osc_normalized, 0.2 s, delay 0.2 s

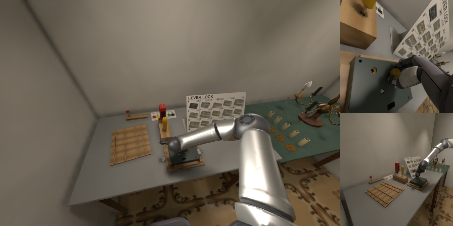R 477 -155 882, -3 -5 -100, 72 -69 1, 13, tips 13 27 104, 21 53 105, 5 52 105, -8 36 47. Base. Camera 134 -16 1511, 72 -13 -68, -17 -98 0

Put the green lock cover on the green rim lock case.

[0.000, 0.000, 0.000, 0.000, 0.000, 0.000, 0.47, 0.000, -0.032, 0.002, 0.000, 0.022, 0.001, 0.000, 0.032, 0.004, 0.000, 0.000, 0.000, 0.000, 0.000, 0.000]
